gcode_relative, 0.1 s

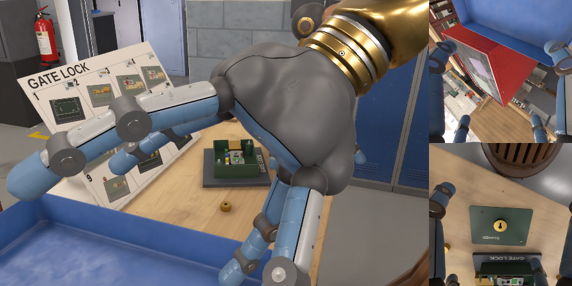R 401 -102 896, 0 0 -100, 62 79 0, 195, tips 0 -112 178, 144 0 159, 0 109 179, -145 0 159. L 586 482 1090, 69 32 -64, -49 -45 -75, 195, tips 0 110 179, 110 0 179, 0 -110 179, -110 0 179. Base. Camera 517 700 1274, 10 -90 -42, -99 -10 -2

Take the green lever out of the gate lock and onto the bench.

T1 G91 G1 X0.2 Y-0.2 Z1.8 A0.0 B0.0 C-1.0 S185.1
T1 M100 (thumb) 0.0 6.0 -0.1
T1 M100 (middle) 0.0 -5.2 0.1
